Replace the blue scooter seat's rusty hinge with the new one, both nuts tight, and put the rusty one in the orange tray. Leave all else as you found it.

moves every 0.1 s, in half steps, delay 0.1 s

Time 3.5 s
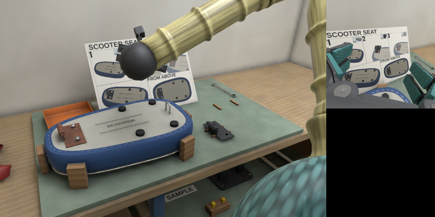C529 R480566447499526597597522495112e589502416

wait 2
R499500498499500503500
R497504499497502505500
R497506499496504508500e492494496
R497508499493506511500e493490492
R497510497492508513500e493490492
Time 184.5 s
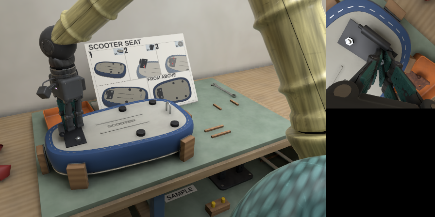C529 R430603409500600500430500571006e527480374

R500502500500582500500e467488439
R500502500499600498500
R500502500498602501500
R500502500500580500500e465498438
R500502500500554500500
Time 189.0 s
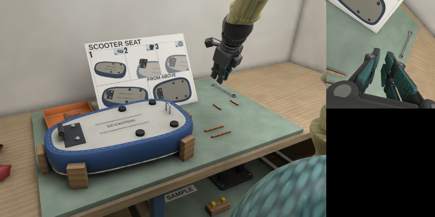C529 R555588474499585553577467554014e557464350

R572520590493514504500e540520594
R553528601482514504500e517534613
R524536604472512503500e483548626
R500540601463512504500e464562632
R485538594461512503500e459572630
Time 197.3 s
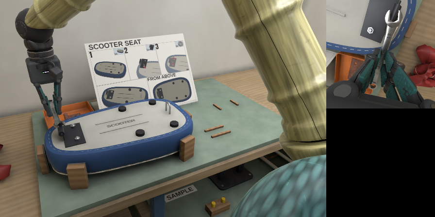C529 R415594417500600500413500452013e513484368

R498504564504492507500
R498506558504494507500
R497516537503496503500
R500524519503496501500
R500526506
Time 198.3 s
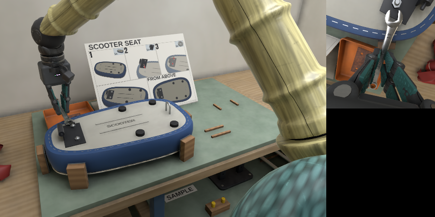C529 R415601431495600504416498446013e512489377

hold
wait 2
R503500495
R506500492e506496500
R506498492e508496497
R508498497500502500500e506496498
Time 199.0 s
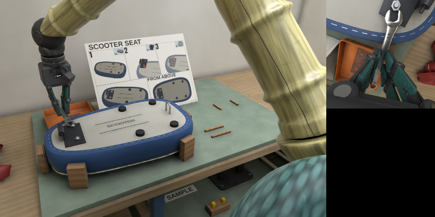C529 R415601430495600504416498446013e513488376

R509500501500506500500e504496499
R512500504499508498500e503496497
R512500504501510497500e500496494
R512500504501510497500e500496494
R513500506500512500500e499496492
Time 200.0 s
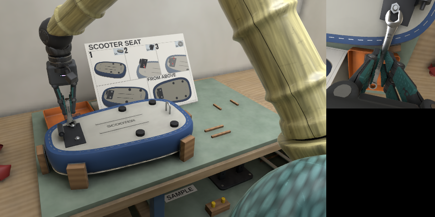C529 R421601432496600505406498466013e514486373

R513500502499512498500
R513500500499510498500
R515500499499512498500
R515500499499512498500
R512500498499510498500
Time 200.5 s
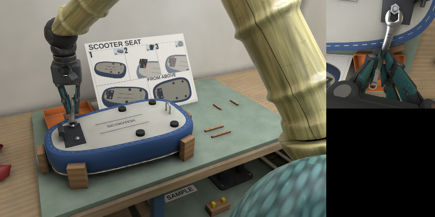C529 R424601432497600505402498479013e514484370

R511498496501508497500
R509498495501506497500
R506498492500504500500
R504500492
R504500494
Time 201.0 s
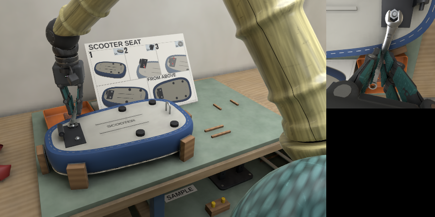C529 R426601431497600505401498485013e514483367

R503498495
hold
hold
hold
R511500501500514500500
R522500501500530500500
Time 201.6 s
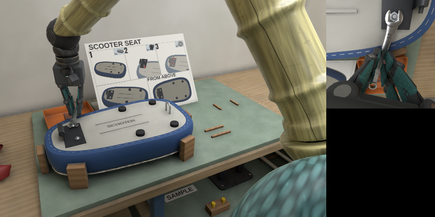C529 R427601430497600505401498486013e514483366

R525500500499536498500
R533502497497544497500
R537502496497548497500
R535502492497546497500
R527502493497536497500
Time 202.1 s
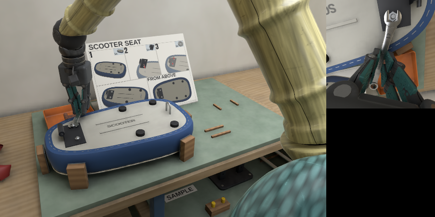C529 R432601431498600507401497515014e513480359

R521502493497528497500
R518502492497524497500
R518502492497524497500
R520502491497524497500
R520502491497524497500
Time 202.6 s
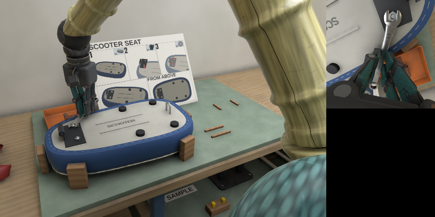C529 R435601430499600507404497529014e512480355

R518502490497524497500
R518502490497522497500
R516502491497520497500
R518502490497522497500
R518502490497522497500
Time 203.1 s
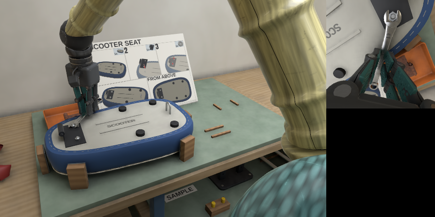C529 R437601430500600507408497539014e512480353

R517502488497522497500
R521502487497530497500
R524502484497534497500e491498473
R520502485499528496500e493500479
Re493502485
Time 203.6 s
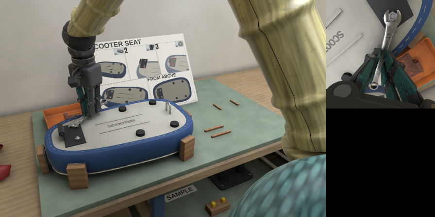C529 R440601428501600507414497551014e511479350

hold
hold
R504502494497504499500
R499502496497496499500
R494500500497492499500
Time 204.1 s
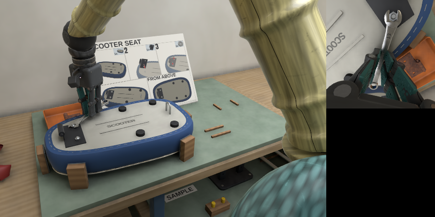C529 R440601428501600506413498550013e511479351

R490500501499486498500
R492500503
R497500505500496500500
R501500508
R502500512
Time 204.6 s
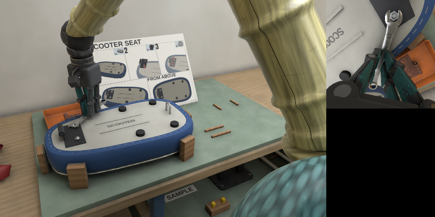C529 R439601430502600506410499543013e511480353

R503498514
R503498514
R501498508
hold
R500498500
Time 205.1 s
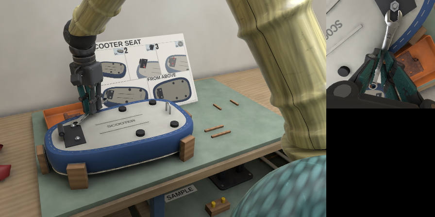C529 R439601432501600506410499543013e511481355

hold
R500496500
R499472496
R497450486
R490458453496496501500
R480482422494494500500
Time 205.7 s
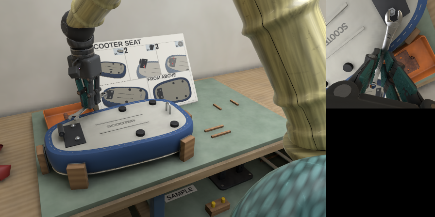C529 R438594428501600505409498542013e514478351

R478496417494494500500
R481500424494494500500
R486502439494494502500
R487502456494496502500
R492500475
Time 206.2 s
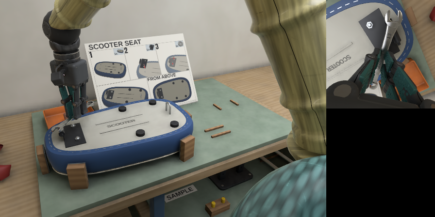C529 R433594410500600501407500538013e515476343

R499500492
hold
hold
R519500519504494499500
R540500537506490500500
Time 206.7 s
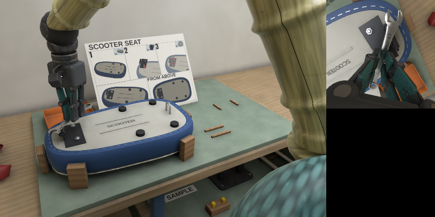C529 R434594410500600501407500536013e515475343

R551502544506490500500
R547506539508490499500
R529518524
R512528511504496499500
R504528505
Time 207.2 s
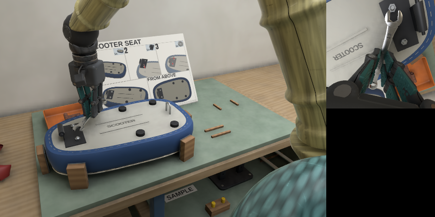C529 R444598418500600506404498529013e519474346

R500520500500500500500
R499510498
R500506500
hold
hold
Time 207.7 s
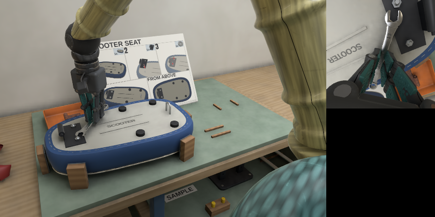C529 R444601419500600506404498529013e518475348

R499500498
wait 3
R499498498
R497498492
R496498489
R499498492
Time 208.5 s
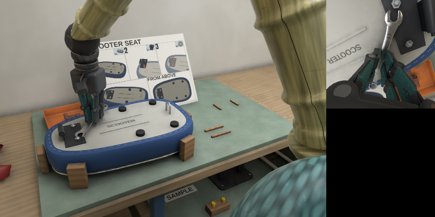C529 R444601418500600506404498529013e518475347

R506500494500502500500
R511500494500508500500
R513500494500510500500
R513498494499510498500
R513500496499512498500
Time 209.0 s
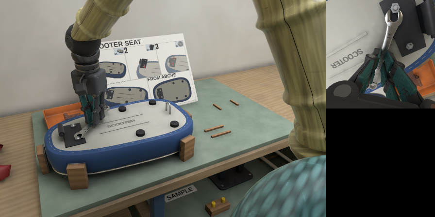C529 R446601416500600506407498536013e518474344

R511500496500512500500e502498493
R511498494500512500500e501498491
R511498494499512498500e497498486
R510500492499512498500
R510500492499512498500
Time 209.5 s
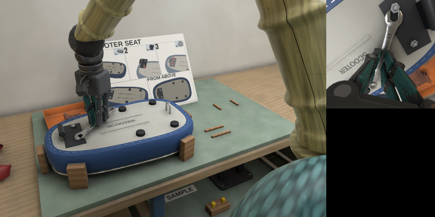C529 R449601415501600506412498547013e517474340

R509500491500512500500
R509498491500512500500
R509498491499512498500
R508498491499512498500
R508500491498512501500
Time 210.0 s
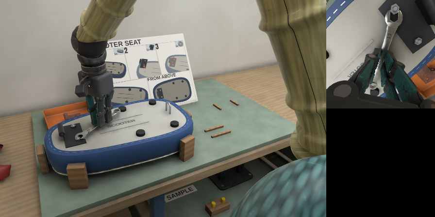C529 R451601413502600506419498558013e516474335

R505500490498510501500e505498496
R503500489499508498500e509496501
R501498489499506498500e510496505
R497498492e511496509
R496500493e506496506
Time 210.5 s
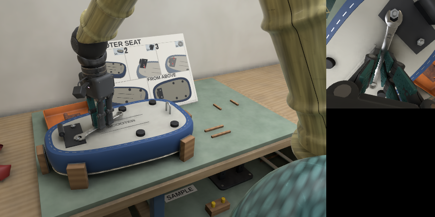C529 R452601410503600505424499565013e518473336

R496500495e502498499
Re501498497
R499498496501502502500
hold
hold
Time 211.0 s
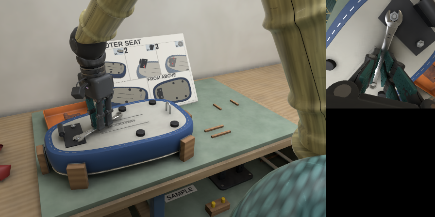C529 R452601410503600506424498565013e518473335

R503500495500508500500
R510500492500518500500
R511500490500522500500e506496494
R509498489500520500500e515494508
R509500489497518499500e509496503
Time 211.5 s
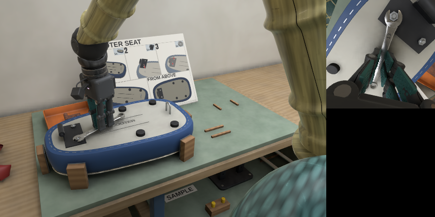C529 R453601409503600506430497571013e520472335

R509500489497516499500e499500496
Re495502491
hold
hold
R504500494497506499500
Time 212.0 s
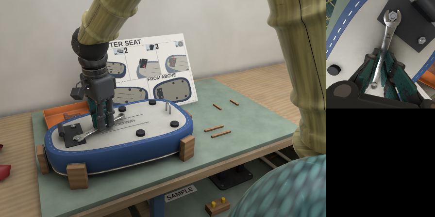C529 R453601409502600507431497572014e521472335

R500500500497496499500
R495500504497490499500
R492498507497486499500
R496498508500490500500
R500500506
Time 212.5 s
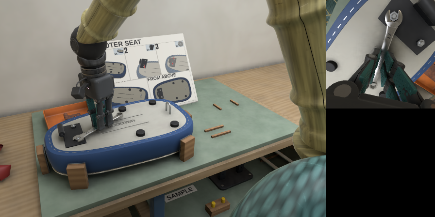C529 R452601410503600505425499566013e521472339

R503498508
R504498511
R507500515
R506500513
R503500508
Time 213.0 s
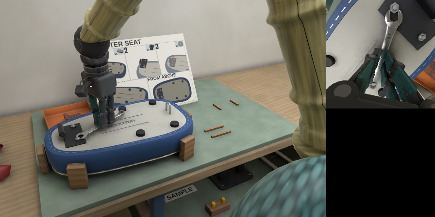C529 R453601413502600506425498566013e522472341

hold
hold
hold
R502492499
R500484500
R499474498
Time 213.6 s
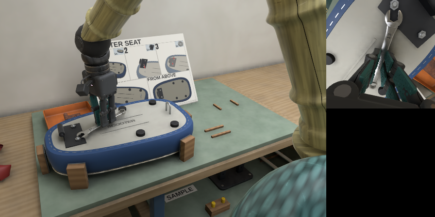C529 R453600413503600506425498566013e522472341

R503468501
R518460509500506500500
R537458521500512500500
R566470539498522501500e539486504
R590486554499530503500e542486511
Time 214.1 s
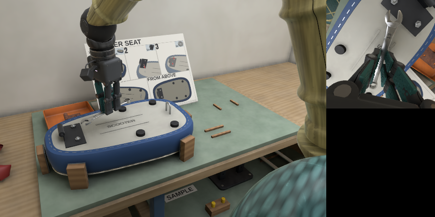C529 R462590418503600505432498573013e530469339

R602498561501534502500e538488513
R605498562500536500500
R605498562500536500500
R605500562500536500500
R606498564500536500500
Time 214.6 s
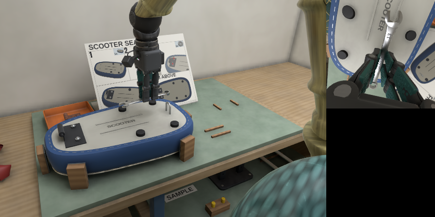C529 R491590434501600504459497591013e539466343

R606498564500536500500e525498523
R605498562500536500500e526498527
R608500563500536500500e520500529
R606498564500536500500e516502530
R605498562500536500500e518504534
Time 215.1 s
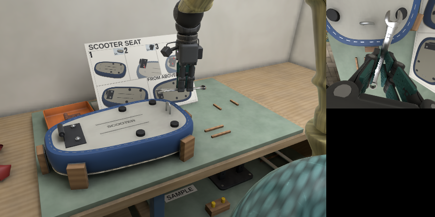C529 R521589451501600503493497600013e547466352

R606500564502538499500e485510530
R606500564502536499500e446520528
R603498563499536498500e458522537
R604496564499536498500
R608498565500536500500
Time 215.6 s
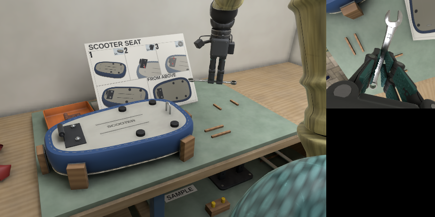C529 R550588468501600502527498596013e544470363

R606500566500536500500
R597504571500538500500
R586510581499540498500
R563526595499544498500e500548595
R535540606500546500500
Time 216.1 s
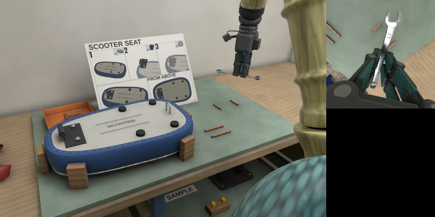C529 R575591488500600500561500579013e548479384

R506548608500542500500
R483552607502540499500
R471554602502538499500
R469556597502534499500
R473560578501528502500
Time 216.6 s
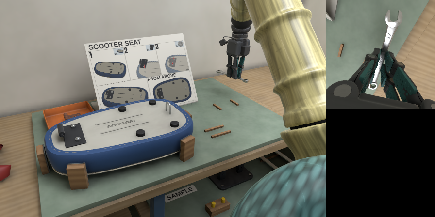C529 R573605517501600499586500551013e542500411

R481562557503520501500
R489554529503510501500
R492548509503504501500
R494540500
R496532499
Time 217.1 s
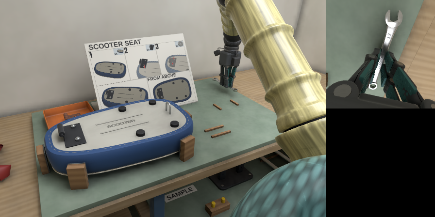C529 R571620525500600500591500542013e540511421

R497524499
R499518498
R499512498
R499506498
R499502498
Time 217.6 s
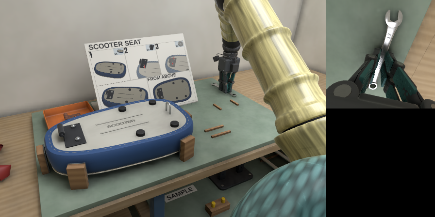C529 R571625525500600500590500543013e540513422

hold
R499500498
hold
R499500498500500500532
hold
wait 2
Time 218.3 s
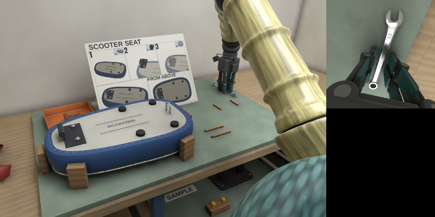C529 R571625525500600500590500543046e540513422

hold
R500494500
R500486500
R499476498
R499466498
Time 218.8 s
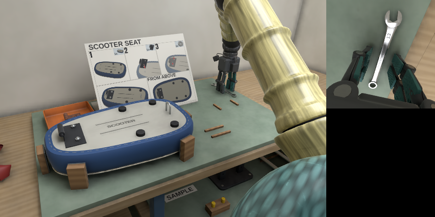C529 R571624525500600500590500543045e540512421

R499448496
R500430494504500501500
R499408485515500499500
R499394473523500501500
R499400460534500501500
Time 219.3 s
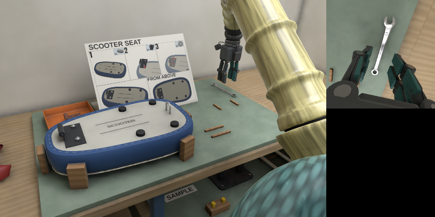C529 R571605523500600508590497543045e539499409

R502414455540500501500
R502424455540500501500
R501430458538500500500e521424394
R501438460534502501500e528438406
R501446466530500501500
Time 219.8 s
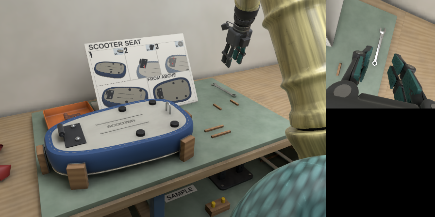C529 R571583512499590543590482539045e543478380

R500458475523500501500
R500470481517500501500
R499484490
R499494496502500499500
hold
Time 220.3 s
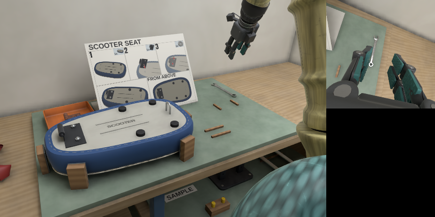C529 R571575506499582557591476535045e547472369

hold
hold
hold
hold
hold
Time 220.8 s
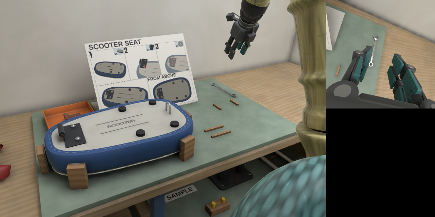C529 R571575506499582557590476535045e547472370

hold
hold
hold
hold
hold
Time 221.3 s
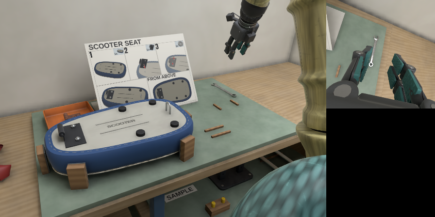C529 R571575506499582557590476535045e547472370

done
